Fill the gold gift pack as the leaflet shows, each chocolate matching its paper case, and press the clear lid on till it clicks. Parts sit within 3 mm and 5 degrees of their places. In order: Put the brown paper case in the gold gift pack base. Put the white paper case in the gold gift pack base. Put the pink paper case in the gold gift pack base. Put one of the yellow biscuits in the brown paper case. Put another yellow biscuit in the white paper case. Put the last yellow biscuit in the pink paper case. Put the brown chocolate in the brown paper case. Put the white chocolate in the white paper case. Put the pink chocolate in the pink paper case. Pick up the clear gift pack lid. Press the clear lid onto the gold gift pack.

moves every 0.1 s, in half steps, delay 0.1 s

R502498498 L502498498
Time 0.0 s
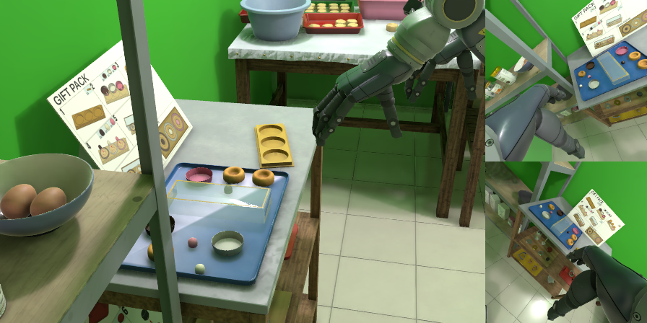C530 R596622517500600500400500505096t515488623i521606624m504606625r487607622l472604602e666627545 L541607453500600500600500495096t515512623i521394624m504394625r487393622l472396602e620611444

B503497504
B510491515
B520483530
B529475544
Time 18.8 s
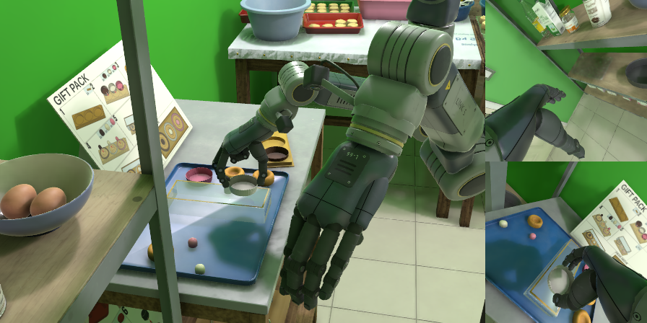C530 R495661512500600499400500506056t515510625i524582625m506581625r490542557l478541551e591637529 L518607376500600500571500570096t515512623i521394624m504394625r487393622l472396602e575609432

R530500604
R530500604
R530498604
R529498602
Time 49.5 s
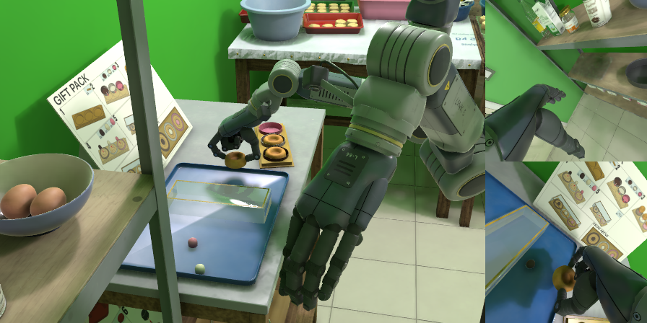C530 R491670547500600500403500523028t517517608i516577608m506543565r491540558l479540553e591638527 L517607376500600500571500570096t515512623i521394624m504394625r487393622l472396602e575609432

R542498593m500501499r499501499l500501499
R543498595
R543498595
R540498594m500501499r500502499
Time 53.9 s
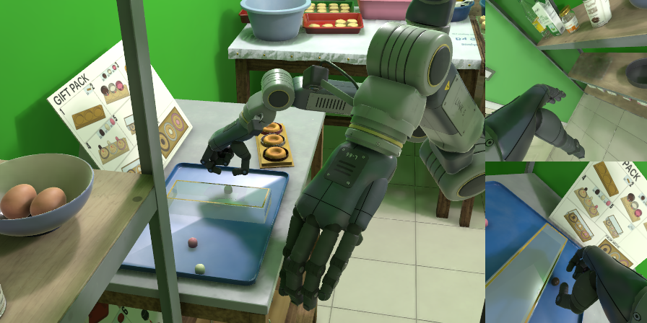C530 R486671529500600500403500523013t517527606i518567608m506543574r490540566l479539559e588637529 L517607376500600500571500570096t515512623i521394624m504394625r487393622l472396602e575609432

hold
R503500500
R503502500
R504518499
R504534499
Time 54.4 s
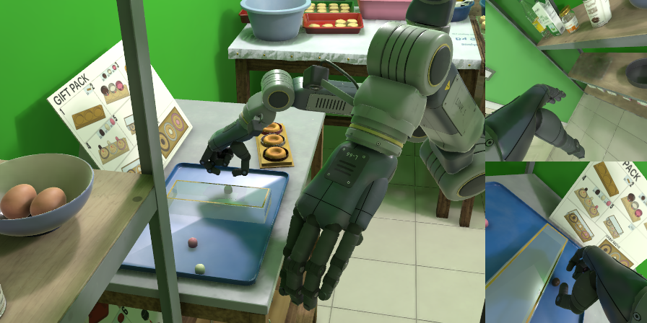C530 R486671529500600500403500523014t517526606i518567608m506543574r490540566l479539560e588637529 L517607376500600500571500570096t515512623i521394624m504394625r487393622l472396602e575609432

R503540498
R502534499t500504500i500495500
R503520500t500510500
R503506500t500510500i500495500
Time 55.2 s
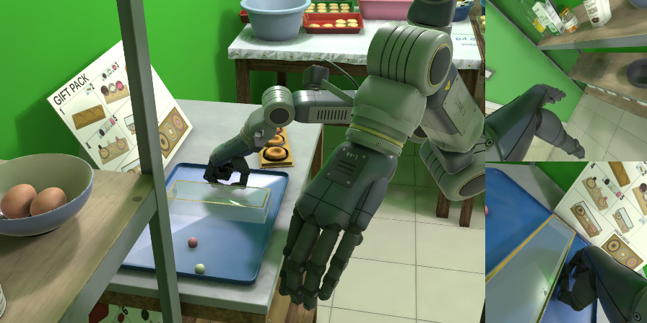C530 R486680529500600500403500523004t517533607i518561609m506543574r490540566l479539560e590638527 L518607376500600500571500570096t515512623i521394624m504394625r487393622l472396602e575609432

Rt500500498m500500497r500500497l501500497
Rt501505498i501495498m500500497r500500497l501500497
Ri501495498m500500497r500500497l501500497
Rt501505499i501494498m500500497r500500497
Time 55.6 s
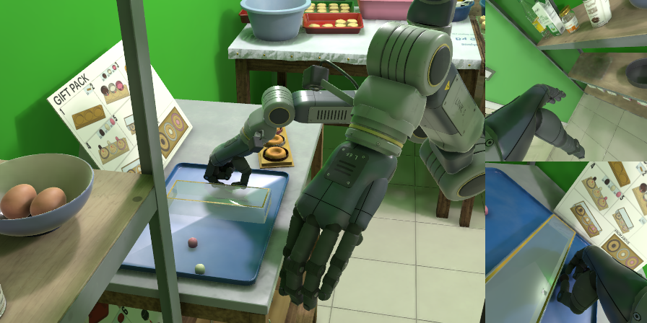C530 R486680529500600500403500523005t517532605i518559607m506543572r490540563l479539557e590638528 L517607376500600500571500570096t515512623i521394624m504394625r487393622l472396602e575609432

Rt500505498i501493497m500500497r500500497l500500498
R502494499m500500497r500500497l500500498
R502488499m500500497l500501498
R503478500m500500497r500501497l500501498
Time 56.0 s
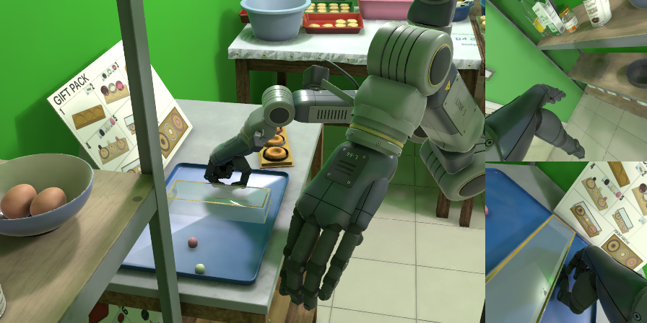C530 R486679529500600500403500523004t518533606i518559608m506544568r490540560l479539554e589638528 L518607376500600500571500570096t515512623i521394624m504394625r487393622l472396602e575609432

R504466502
R511454512m500501497l500501498
R521450527r500501499
R540468550
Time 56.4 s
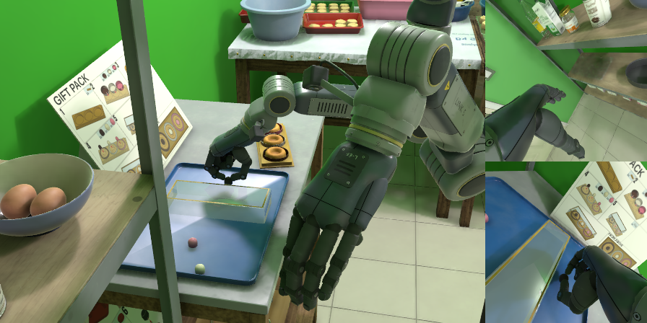C530 R487672530500600500403500523004t518533607i518559608m506544565r490541557l479541552e589638528 L517607376500600500571500570096t515512623i521394624m504394625r487393622l472396602e575609432

R556486568
R561496575r499501499
R562498576
R560500578
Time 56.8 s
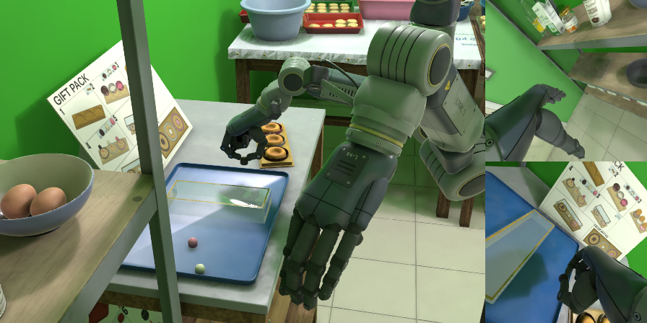C530 R497668543500600500403500523004t518533607i518559608m506545563r490542557l478541551e596637522 L518607376500600500571500570096t515512623i521394624m504394625r487393622l472396602e575609432

R559500576e508498470
R557500573
R552502563
R535512542
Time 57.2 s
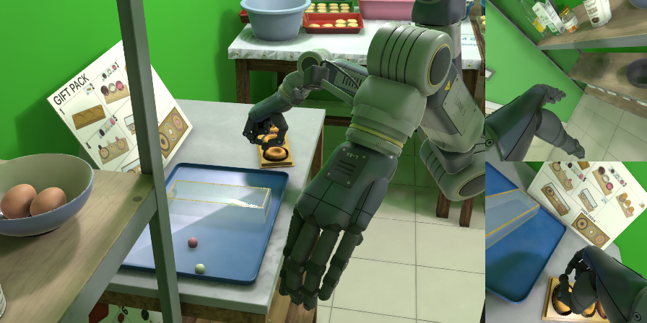C530 R510668560499600500403500523004t518533607i518559608m506545563r490542556l478541551e599637516 L517607376500600500571500570096t515512623i521394624m504394625r487393622l472396602e575609432

R519522523
R510516510
R504504502
hold
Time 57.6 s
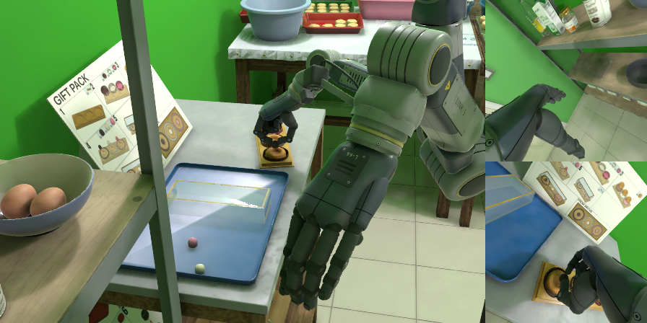C530 R515672566500600500403500523004t518533607i518559608m506545563r490542556l478541551e599636515 L518607376500600500571500570096t515512623i521394624m504394625r487393622l472396602e575609432

hold
R502510499
R503520500
R503522500
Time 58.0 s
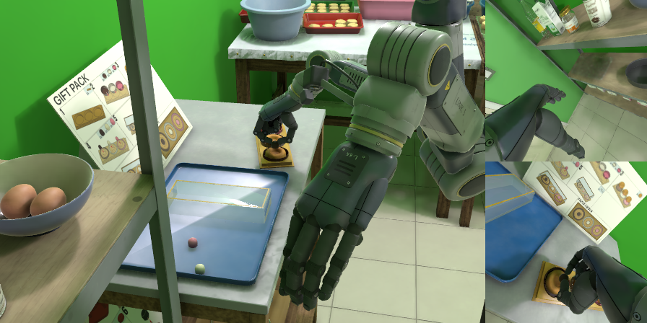C530 R515673566500600500403500523004t518533607i518559608m506545563r490542556l478541551e599636514 L517607376500600500571500570096t515512623i521394624m504394625r487393622l472396602e575609432

R503518500i501495498
Rt500501499i500498499
Rt500499500i500501500
Rt500497501i500502500
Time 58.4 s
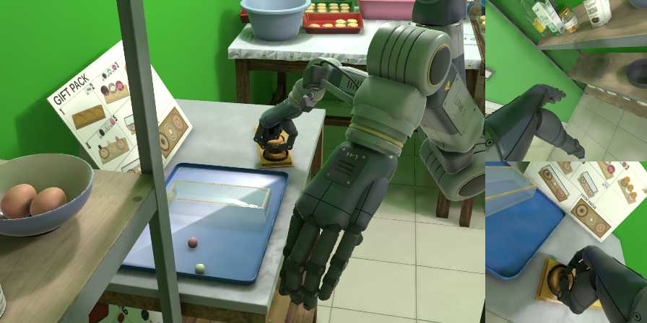C530 R515677566500600500403500523004t518533606i518559608m506545563r490542556l478541551e600636514 L517607376500600500571500570096t515512623i521394624m504394625r487393622l472396602e575609432

Rt500496501i500504500
Rt500495500i499507500m500499503r500499502l500499502
Rm500500506r501497503l501497503
Rm500498507r500499506l501498505
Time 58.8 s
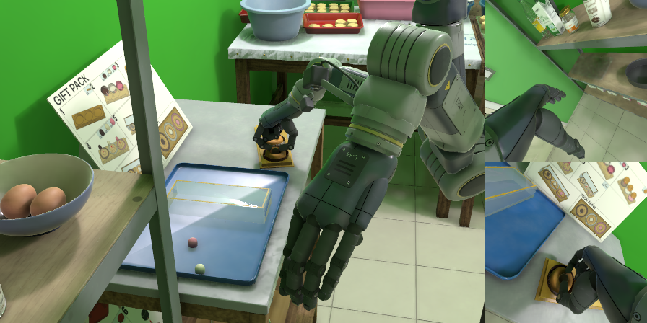C530 R515677566500600500403500523010t518529607i518563608m506544564r490542557l478541551e600636514 L517607376500600500571500570096t515512623i521394624m504394625r487393622l472396602e575609432

R502494499m500500506r500499504
R499472491m500500505r500500503
R494452477t499499500i500501500r500500502l500500502
R482462447m500500503r500500502
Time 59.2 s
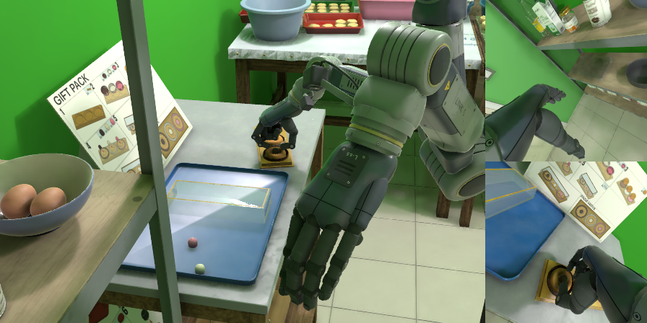C530 R515674565500600500403500523013t518527607i517567608m506543572r490540562l479539556e600636514 L517607376500600500571500570096t515512623i521394624m504394625r487393622l472396602e575609432

R469484414r500500502l500500502
R463496399r500500502
R461498397r500500502l500500502
R463500399
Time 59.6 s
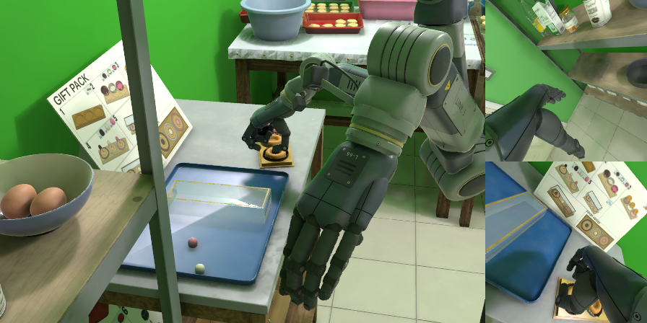C530 R508669549500600500403500523015t517526607i517568608m506543574r490540564l478539558e603636514 L518607376500600500571500570096t515512623i521394624m504394625r487393622l472396602e575609432

R463500399
R463498399
R463498399
R463500399
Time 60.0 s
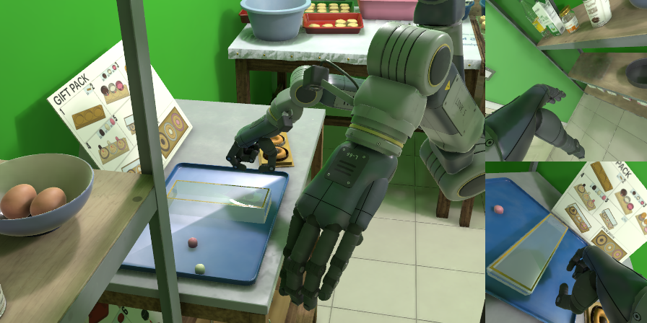C530 R499669527500600500403500523015t517526607i517568608m506543574r490540566l478539560e601637520 L518607376500600500571500570096t515512623i521394624m504394625r487393622l472396602e575609432

R462500399
R464498401
R464498401e394488541
R463498399e386480527
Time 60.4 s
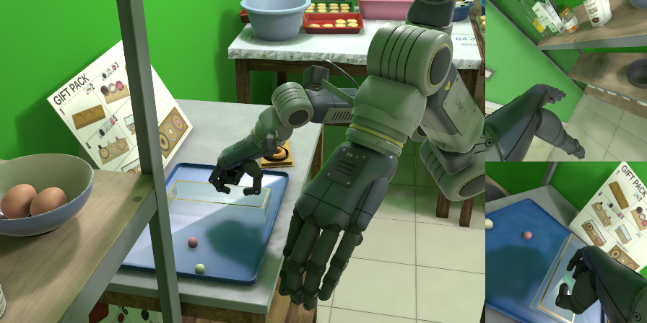C530 R490669504500600501403500523015t517526607i517568608m506543574r490540566l478539560e586637530 L517607376500600500571500570096t515512623i521394624m504394625r487393622l472396602e575609432

R462498402
R464498398
R462498399
R465496402
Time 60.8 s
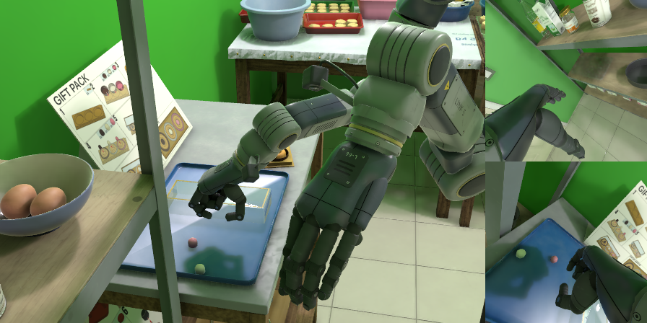C530 R481670482500600501403500523015t517526607i517568608m506543574r490540566l478539560e562632532 L517607376500600500571500570096t515512623i521394624m504394625r487393622l472396602e575609432

R469496412
R478502435
R485508459
R494506482
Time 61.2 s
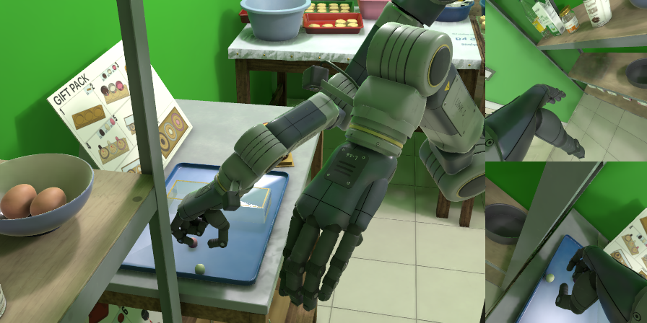C530 R474670463500600500403500523015t517526607i517568608m506543574r490540566l478539560e547624521 L517607376500600500571500570096t515512623i521394624m504394625r487393622l472396602e575609432

hold
hold
hold
hold
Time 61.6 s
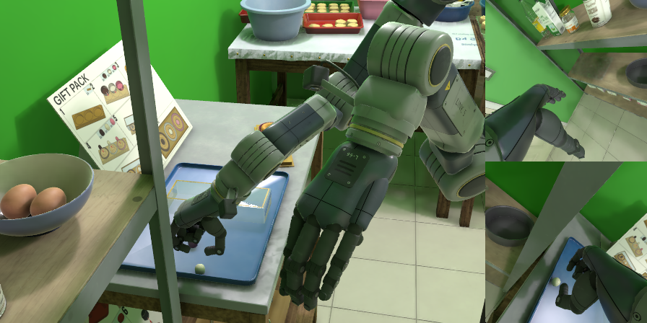C530 R473671461500600500403500523015t517526607i517568608m506543574r490540566l478539560e546623519 L518607376500600500571500570096t515512623i521394624m504394625r487393622l472396602e575609432

hold
R501500502
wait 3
R503518500
R503536500
